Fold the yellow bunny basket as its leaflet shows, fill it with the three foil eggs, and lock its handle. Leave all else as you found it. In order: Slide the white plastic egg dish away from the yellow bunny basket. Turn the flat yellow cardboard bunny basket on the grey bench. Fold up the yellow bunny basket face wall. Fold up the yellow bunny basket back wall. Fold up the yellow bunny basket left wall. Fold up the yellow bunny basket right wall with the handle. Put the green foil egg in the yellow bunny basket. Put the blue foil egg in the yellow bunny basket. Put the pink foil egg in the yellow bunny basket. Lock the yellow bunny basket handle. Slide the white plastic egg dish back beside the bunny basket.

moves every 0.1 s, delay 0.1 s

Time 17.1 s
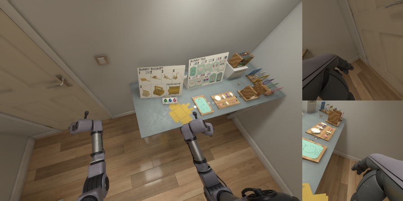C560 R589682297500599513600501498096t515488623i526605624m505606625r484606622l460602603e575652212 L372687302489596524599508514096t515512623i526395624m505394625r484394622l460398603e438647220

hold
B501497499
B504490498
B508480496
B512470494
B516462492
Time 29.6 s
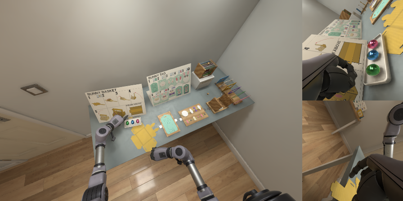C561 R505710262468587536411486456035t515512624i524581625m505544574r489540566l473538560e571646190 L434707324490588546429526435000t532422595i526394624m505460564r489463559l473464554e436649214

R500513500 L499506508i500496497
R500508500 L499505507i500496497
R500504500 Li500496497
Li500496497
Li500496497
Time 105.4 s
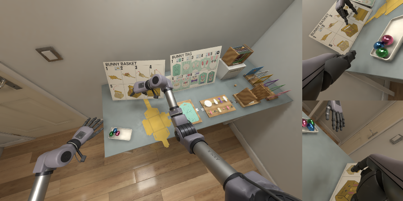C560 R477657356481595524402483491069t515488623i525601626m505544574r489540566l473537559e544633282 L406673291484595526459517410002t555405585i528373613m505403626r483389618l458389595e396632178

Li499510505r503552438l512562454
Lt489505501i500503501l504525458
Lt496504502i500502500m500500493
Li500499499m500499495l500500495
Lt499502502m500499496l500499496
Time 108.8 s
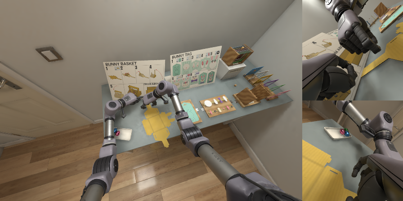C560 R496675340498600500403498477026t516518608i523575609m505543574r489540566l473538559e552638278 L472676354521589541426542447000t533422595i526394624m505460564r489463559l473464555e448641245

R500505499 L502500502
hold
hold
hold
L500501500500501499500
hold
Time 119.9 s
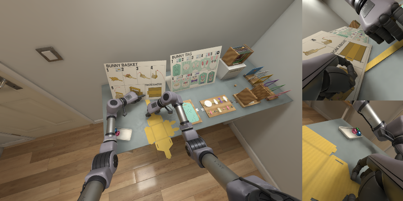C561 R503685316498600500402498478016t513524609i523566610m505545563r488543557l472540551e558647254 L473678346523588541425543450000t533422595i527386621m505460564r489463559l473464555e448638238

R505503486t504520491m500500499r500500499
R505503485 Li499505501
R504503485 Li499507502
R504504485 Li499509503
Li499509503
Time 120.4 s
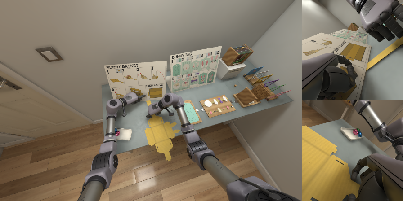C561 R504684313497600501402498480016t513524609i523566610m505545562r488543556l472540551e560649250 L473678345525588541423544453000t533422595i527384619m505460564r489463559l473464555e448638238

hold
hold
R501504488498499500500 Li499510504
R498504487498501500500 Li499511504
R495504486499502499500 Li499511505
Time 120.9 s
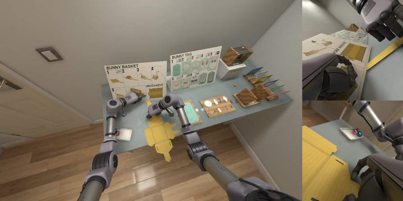C561 R504684313497600501402497483016t513524609i523566610m505545562r488543556l472540551e560649249 L474678344526587541423544454000t533422595i527385618m505460564r489463559l473464555e448638238

R493504486499504500500 Li499512505
R492503486498505500500 Li499512505
R492503486498504500500 Li498515505
R491503487499504500500 Li498515505
R490503486498505500500 Li498516505
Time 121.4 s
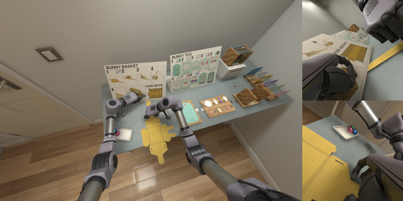C561 R500685311498600501400498494016t512524609i523566610m505545562r488543556l472540551e558651246 L473677345526587542424545454000t533422595i527387620m505460564r489463559l473464555e447638238

R490503487498505500500
R490503488499504500500 Li498515505
R490503488499503501500
R492503488498502501500
R495503488
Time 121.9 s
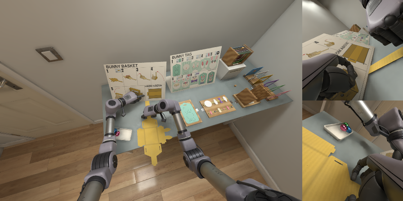C561 R495685310498600501400498507016t511524609i523565610m505545562r488543556l472540551e555652242 L473676345527586543425546453000t533422595i526392623m505460564r489463559l473464555e447638238

hold
hold
hold
Li499510502
hold
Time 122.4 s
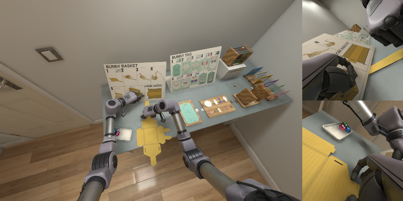C561 R494685310498600501400498507016t511524609i523566610m505545562r488543556l472540551e554652242 L473676345527586543425547453000t533422595i526393623m505460564r489463559l473464555e447638237

R499503488499498500500 Li499509502
Li499508502
hold
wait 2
L500508505
L500506505
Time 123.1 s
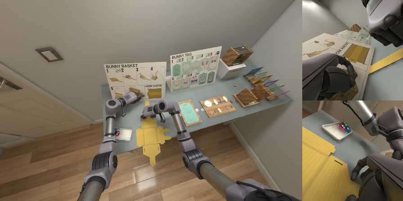C561 R494685310498600502400498508016t511524609i523566610m505545562r488543556l472540551e554652241 L473676345527586543425546453000t533422595i526392622m505460564r489463559l473464555e447638238

L499505505
R499504488 L499504505
L499502505i499507503
R500503487 L499501506i499506502
L498501506i500503501
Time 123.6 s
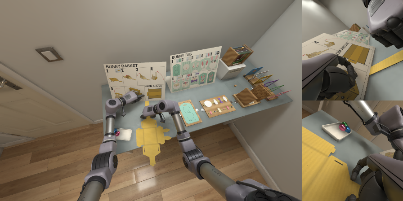C561 R494685310498600502400498508016t511524609i523566610m505545562r488543556l472540551e554652241 L473675345526587542424545452000t533422595i526396623m505460564r489463559l473464555e447638238

R500504487 L497500506i500502501
L497499507i500499501
L497498507i500498500
L497497508i500499500
R501504487 L497497507i500498499
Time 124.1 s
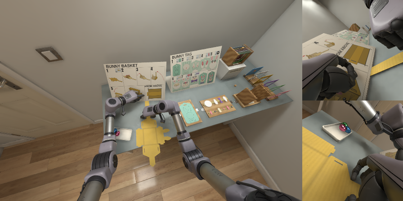C561 R494684310498600502400498508016t511525609i523566610m505545562r488543556l472540551e554653241 L473674345525588541424544452000t533422595i526397624m505460564r489463559l473464555e447638238

L498497507i500497499
L498499506i500496499
Li500495499
R500504489 L498501506
Li501494498
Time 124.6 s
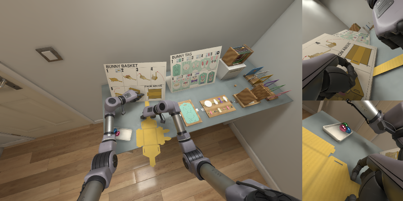C561 R494685309498600502400498508016t511524609i523566610m505545562r488543556l472540551e554653240 L473672346525588541424544452000t533422595i526395624m505460564r489463559l473464555e447638238

Li501494497
Li501493497
L499501506i501493497
L499500507i501491496
L500499508i501491496
L500498509
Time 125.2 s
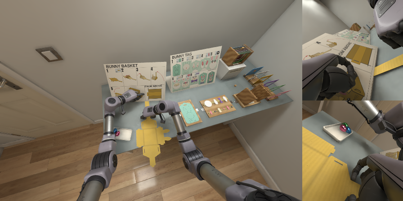C561 R494684309498600502400498508016t511524609i523566610m505545562r488543556l472540551e554653240 L472672346524588541424544452000t533422595i526390621m505460564r489463559l473464555e447637239

L500498508
L500498508i501495498
L500498509
L500499508i500497499
L499498508
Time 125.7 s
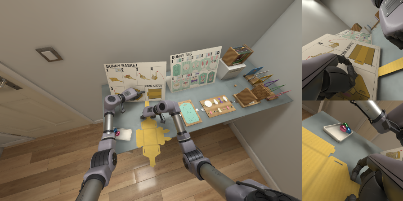C561 R494684309498600502400498508016t511524609i523566610m505545562r488543556l472540551e554653240 L472669348525588542424544452000t533422595i527382617m505460564r489463559l473464555e447635241

L499498509i500501501
L499499508i500504502
L499498508i499505503
L499499508i499507504
L499501507i499508504
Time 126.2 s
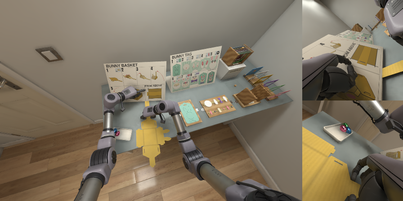C561 R494684309498600502400498508016t511524609i523566610m505545562r488543556l472540551e554653240 L472667350525587542424545452000t533422595i528380616m505460564r489463559l473464555e446634242

Li499510505
Li499511505
Li499512505
Li499514505
Li498515506
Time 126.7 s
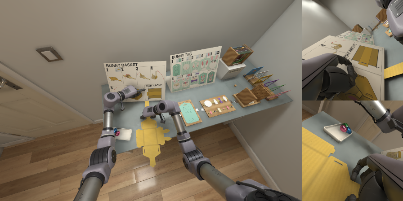C561 R494684309498600502400498507016t511525609i523566610m505545562r488543556l472540551e554653240 L473666351526587542424545453000t533422595i527383619m505460564r489463559l473464555e446633243

Li498515505
hold
Li498516505
hold
R501504490498497500500 Li498516505
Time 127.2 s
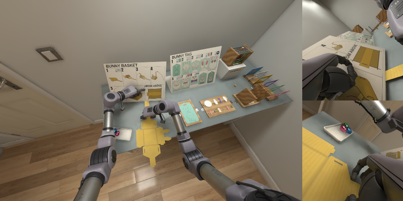C561 R494684309498600502400498507016t511525609i523566610m505545562r488543556l472540551e554653240 L473665351526587542424546453000t533422595i527386619m505460564r489463559l473464555e446633243

R504504490498496500500 Li498517506
R507505490499494500500 Li498518506
R510505490499491500500 Li498519506
R512505490498490499500
R513504491498490499500 L496507505i498521506
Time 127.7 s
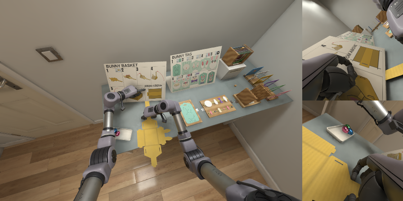C561 R497684309497600501400497500016t513525609i523567610m505545562r488543556l472540551e557652242 L473665351526587542424546454000t533422595i527385619m505460564r489463559l473464555e447633243

R512504491499490499500 Li498523507
R513505491499490499500
R513505491498491499500 Li497525507
R511505491498492500500 Li497526507
R507506489 Li497527507
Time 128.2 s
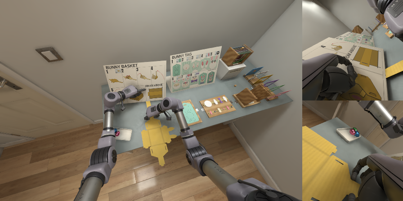C561 R502684309497600501401497488016t514525608i523567610m505545562r488543556l472540551e560651245 L474665350526587542424546454000t533422595i527384619m505460564r489463559l473464555e447633243

R501505488499499499500
R496505486499502499500 Li497527507
R493505485498504499500 Li497528507
R490505484498504500500 Li497528507
R489505484498504500500 Li497528506
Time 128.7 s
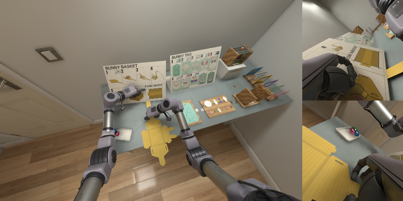C561 R500684309498600501400498494016t512525609i523566610m505545562r488543556l472540551e558652242 L473664350527586543424547455000t533422595i527388621m505460564r489463559l473464555e446633243

R490504484498505500500 Li497528505
R490504484498505500500
R489504484498505500500 Li498524504
R488504484498505500500 Li498521504
R489504484498504501500 Li498519504
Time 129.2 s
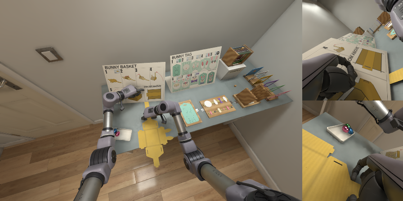C561 R495684308498600502400498508015t510525609i523566610m505545562r488543556l472540551e554653238 L473663351528586543425548455000t533422595i526396623m505460564r489463559l473464555e446634242

R492504484498502500500 Li498516503
R494504484498501500500
Li499514503
Li499513503
Li499509502
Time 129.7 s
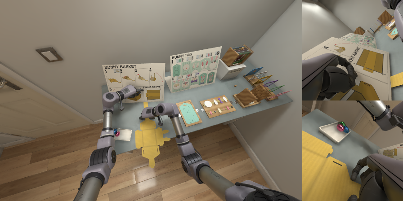C561 R492685307498600502401498515015t509525609i523566610m505545562r488543556l472540551e552654236 L473663350528585544425548454000t533422595i525399624m505460564r489463559l473464555e446634242

Li499511503
Li499510502
Li499509502
L500515505i499508502
L500513506i499507502
L500511507i499506502
L500510508i500505501
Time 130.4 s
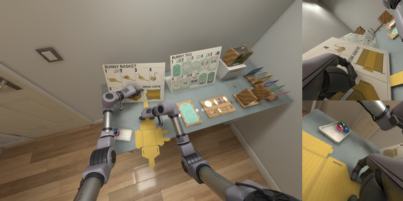C561 R492685307498600502401498515015t509525609i523566610m505545562r488543556l472540551e552654236 L472663351528586543425548454000t533422595i526398624m505460564r489463559l473464555e446633243

R498504484 L500508508i500503501
L500507509i500502501
L500505510i500501501
L499504510i500499500
L499505510i500497499
